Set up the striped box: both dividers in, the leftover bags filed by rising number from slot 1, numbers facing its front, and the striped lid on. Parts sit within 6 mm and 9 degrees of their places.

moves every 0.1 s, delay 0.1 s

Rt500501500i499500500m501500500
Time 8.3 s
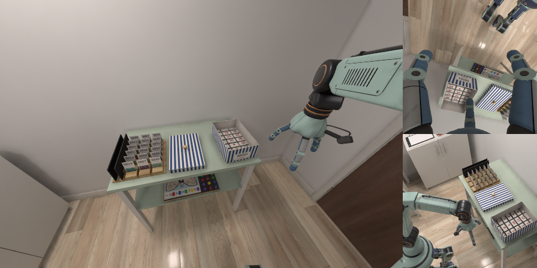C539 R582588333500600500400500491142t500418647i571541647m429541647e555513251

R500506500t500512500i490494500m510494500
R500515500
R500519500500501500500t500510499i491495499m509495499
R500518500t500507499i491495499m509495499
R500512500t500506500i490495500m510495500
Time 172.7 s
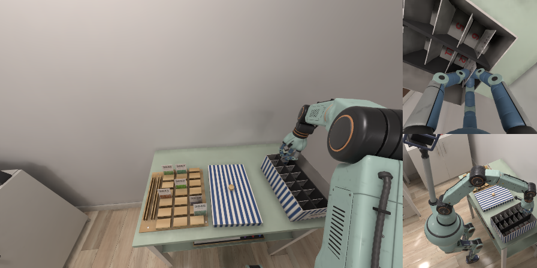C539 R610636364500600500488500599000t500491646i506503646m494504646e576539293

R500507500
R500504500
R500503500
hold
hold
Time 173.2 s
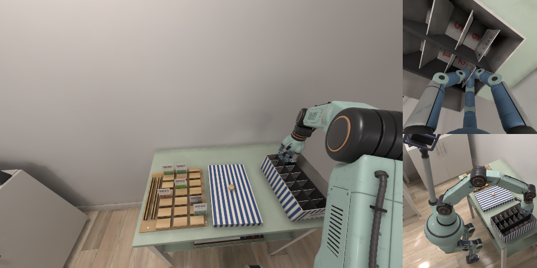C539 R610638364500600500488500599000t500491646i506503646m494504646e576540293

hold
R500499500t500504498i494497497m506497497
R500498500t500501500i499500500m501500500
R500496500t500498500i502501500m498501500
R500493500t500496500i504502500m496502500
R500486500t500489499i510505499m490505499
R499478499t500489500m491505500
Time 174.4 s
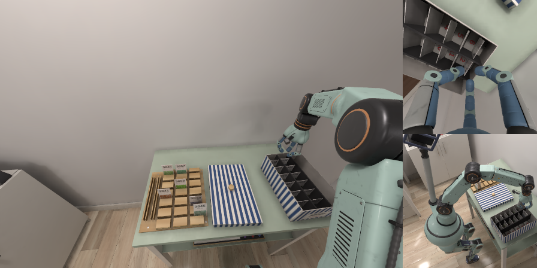C539 R602620361500600500488500599023t500480646i517510646m483510647e570531285

R441498475
R441500475
R441500475500501501500
R441500475
R441500475499501501500
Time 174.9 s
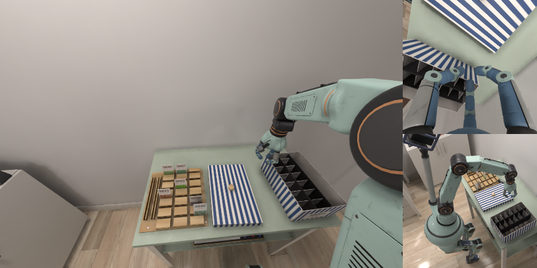C539 R567618346500600501489499599024t500480646i517510647m483510647e555518266

R441500475
R441500475499501501500
R441500475
R440500475500501501500
R440500475
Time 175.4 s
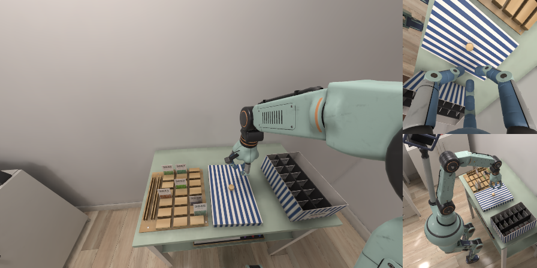C539 R536618332501600500490500600024t500480646i517510647m483510647e550514256

R440501475
R440502476499501501500
R441505476
R447517478
R456530482
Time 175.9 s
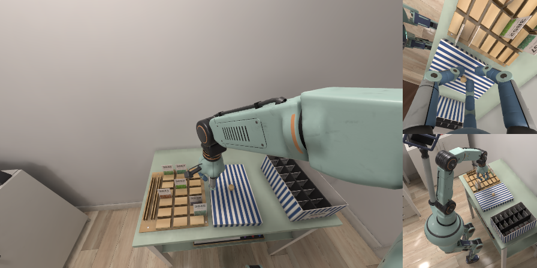C539 R507619319501600500492500600024t500480646i517510647m483510647e547514255

R473537490
R490535497
R498525500
R500514500
R500507500
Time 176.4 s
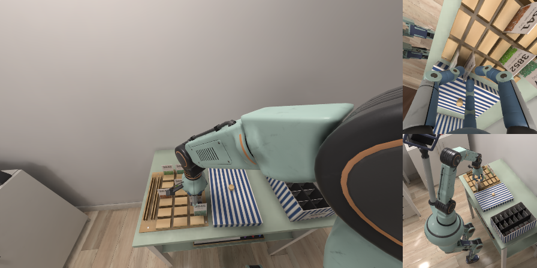C539 R495635314500600500492500600024t500480646i517510647m483510647e539518263

R500504500
hold
hold
hold
R500500501t500505500i496498500m504497500
hold
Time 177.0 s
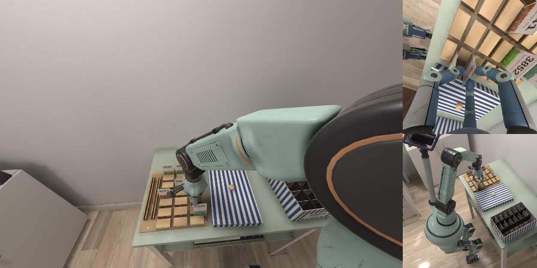C539 R495637314500600500492500600024t500480646i517510647m483510647e538519264

Rt500505500i496497500m505497500
Rt500505500i496497500m505497500
Rt500504500i496497500m505497500
Rt500505500i495498500m505497500
Rt500505500i495498500m505497500
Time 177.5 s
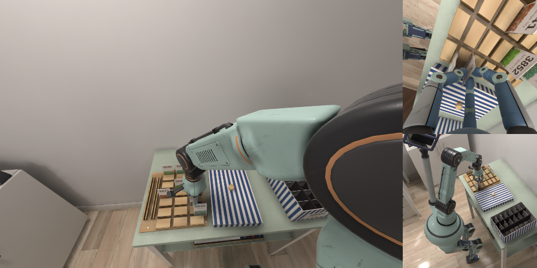C539 R495637314500600500492500600007t500488646i511506647m490506647e538519264

Rt500505500i495497500m505497500
Rt500499500i495497500m501499499
R500499501t500503498i497497498m504497497
R500491501t500507496i493495495m508494494
R500479500t500511495i490494492m512493492
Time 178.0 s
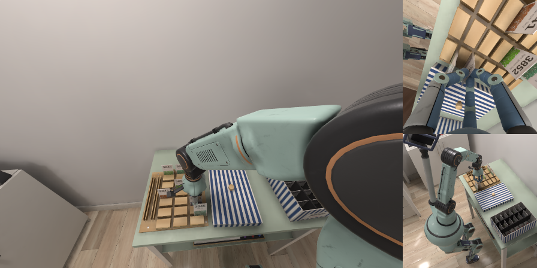C539 R495637314500600500492500600001t500490647i507504647m493504647e539518264

R500464499m512493493
R500454499
R502446500
R507444500
R524453500
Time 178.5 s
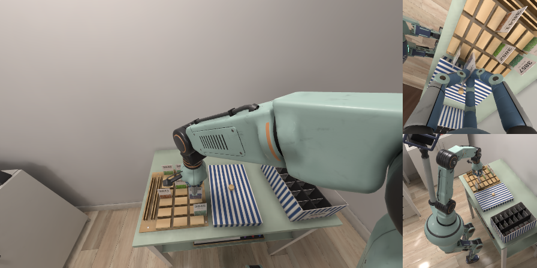C539 R496614314500600500492500600000t500492647i506504646m494504646e547514253

R543466500
R556482500
R561492500
R562499500500499499500
R562501500
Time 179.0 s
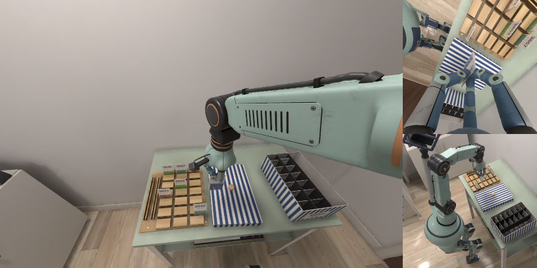C539 R521601314499600500491500600000t500492647i506504646m494504646e556511238

R563501500
R563501500499499499500
R563501500
R562501500
R563501499
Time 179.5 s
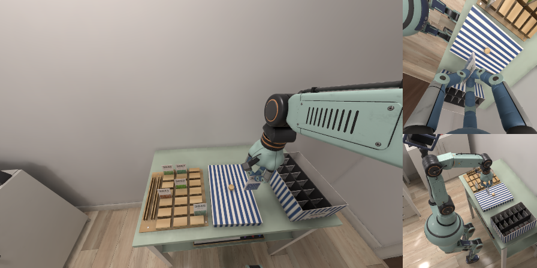C539 R554601314498600499490501599000t500492647i506504646m494504646e552510233

R564501500
R563501500500499498500
R563502500
R563502500
R564501500499500499500
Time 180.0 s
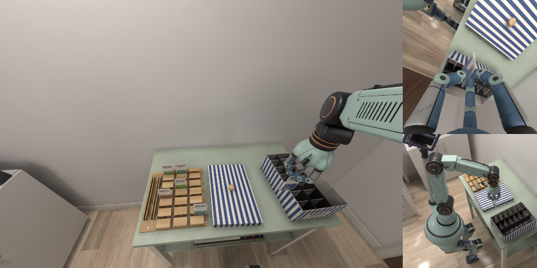C539 R588601314499600500489500599000t500492647i506504646m494504646e551511243

R563501499499499499500
R564503499
R562505499
R557508500
R545513500
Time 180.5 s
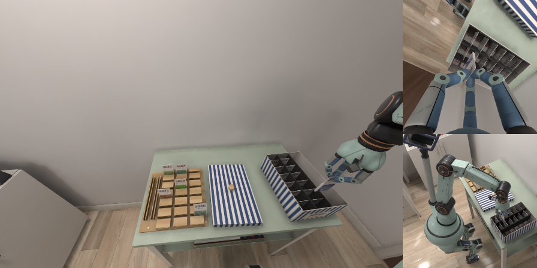C539 R621601314499600499488501599000t500492647i506504646m494504646e564515257

R532516500
R518515500
R507511500
R502506500
R500503500
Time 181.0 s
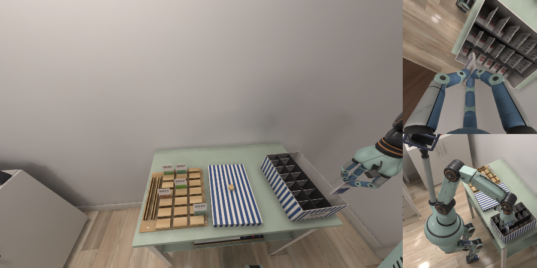C539 R633608314499600499488501599000t500492647i506504646m494504646e571518261

R500502500
hold
hold
hold
R499505500500499498500
R498512500501498497500
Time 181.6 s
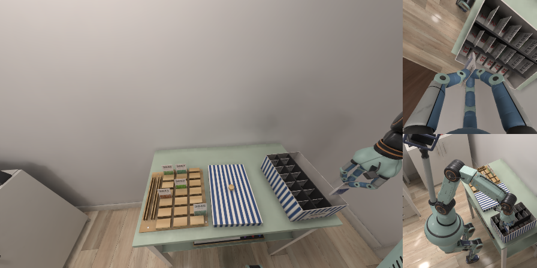C539 R633609314500600499488501599000t500492647i506504646m494504646e570518261

R499520500
R500527500
R500532500
R500534500
R500533500
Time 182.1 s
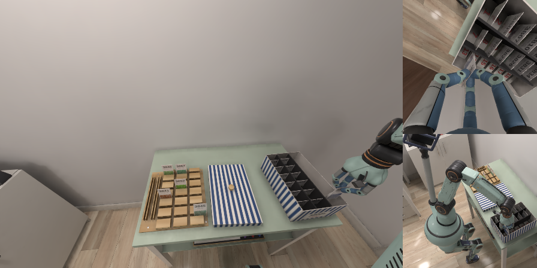C539 R632622314502600499486501599000t500492647i506504646m494504646e574520265

R500531500
R500525500
R499518500
R500510500
R500506500
